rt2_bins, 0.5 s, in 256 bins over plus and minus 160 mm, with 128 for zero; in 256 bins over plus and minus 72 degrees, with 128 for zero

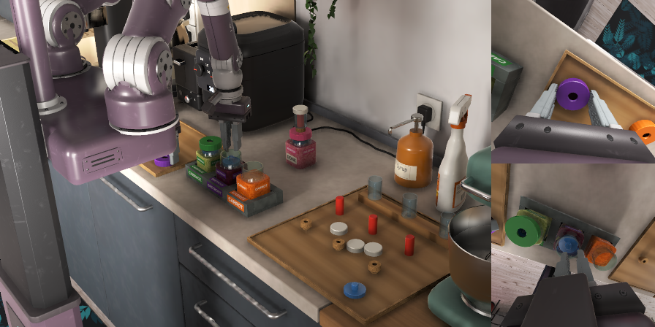R 407 40 138, 1 0 -100, 54 -84 1, 17. L 349 294 26, -1 -1 -100, -36 93 0, 59. Base. Camera -495 -1311 914, 51 73 -46, 81 -59 -5

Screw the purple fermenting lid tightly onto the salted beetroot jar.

0 118 43 128 129 128 99 167 128 128 153 128 128 128 118 128 128 128
